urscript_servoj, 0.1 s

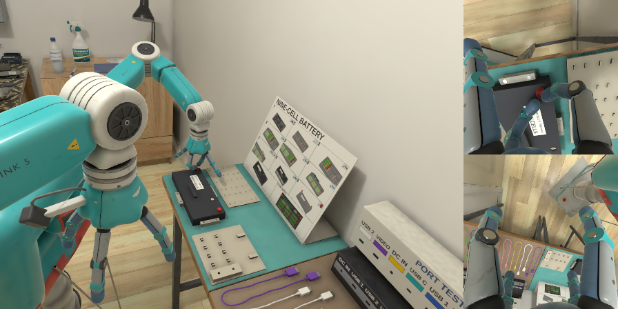R joints 151 75 -105 106 138 -99 -33, 344 -238 329, 0 0 -100, 0 100 0, 126, tips 0 -73 123, 72 0 123, 0 72 123, -72 0 123. L joints 118 96 -120 124 -78 69 105, 372 393 43, 0 1 -100, 47 88 0, 7, tips 0 10 111, 93 0 112, 0 -10 111, -96 0 108. Torso joints 306. Base. Camera 484 -544 699, 1 85 -53, 99 6 11
servoj([2.6328, 1.3100, -1.8254, 1.8442, 2.4150, -1.7332, -0.5836]) # right
rq_move(0) # right
set_thumb([0.000, -0.073, 0.123]) # right
set_index([0.072, 0.000, 0.123]) # right
set_middle([0.000, 0.072, 0.123]) # right
set_ring([-0.072, 0.000, 0.123]) # right
servoj([2.0576, 1.6756, -2.1002, 2.1680, -1.3700, 1.2088, 1.8262]) # left
rq_move(241) # left
set_thumb([0.000, 0.010, 0.111]) # left
set_index([0.093, 0.000, 0.112]) # left
set_middle([0.000, -0.010, 0.111]) # left
set_ring([-0.096, 0.000, 0.108]) # left
set_torso([0.306])
set_base([0.000, 0.000, 0.0000])

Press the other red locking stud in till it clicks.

servoj([2.0531, 1.6748, -2.1016, 2.1690, -1.3737, 1.2039, 1.8276]) # left
rq_move(255) # left
set_thumb([0.000, 0.006, 0.111]) # left
set_index([0.096, 0.000, 0.109]) # left
set_middle([0.000, -0.005, 0.111]) # left
set_ring([-0.096, 0.000, 0.109]) # left
set_base([0.000, 0.000, 0.0003])
